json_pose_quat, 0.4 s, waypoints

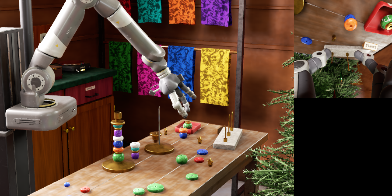R 619 262 137, 50 6 -86, 0 100 7, 54, tips 0 -40 176, 30 121 160, 0 37 178, -30 125 157. Camera 934 -1740 669, -23 95 -23, 97 24 0
{"arm": {"position": [0.619, 0.262, 0.137], "rotation": [0.259, 0.008, 0.965, 0.035], "gripper": 0.054, "thumb": [0.000, -0.040, 0.176], "index": [0.030, 0.121, 0.160], "middle": [0.000, 0.037, 0.178], "ring": [-0.030, 0.125, 0.157]}}

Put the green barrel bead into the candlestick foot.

{"arm": {"position": [0.637, 0.100, 0.141], "rotation": [0.261, 0.027, 0.965, 0.030], "index": [0.030, 0.126, 0.156]}}
